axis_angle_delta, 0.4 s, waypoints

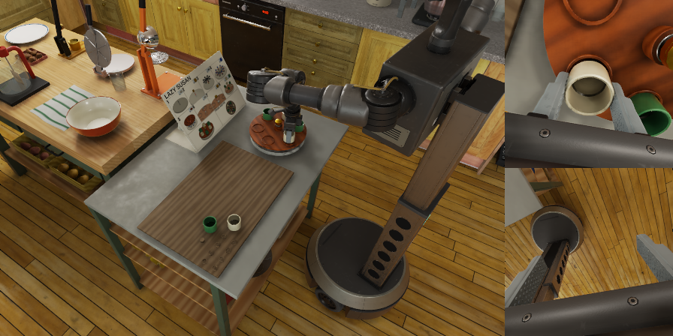R 323 -417 500, 0 0 -100, 0 -100 0, 110. L 456 129 83, 0 0 -100, 52 -86 0, 49. Base. Camera -201 1068 1138, 46 -49 -75, -73 -68 0

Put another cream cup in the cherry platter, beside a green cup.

right position: 0.0 0.0 0.0
left position: 0.0 0.0 -0.8; rotation: 0.22 -0.96 0.15 0.1; gripper: 4.5
base: 0.0 0.0 0.0
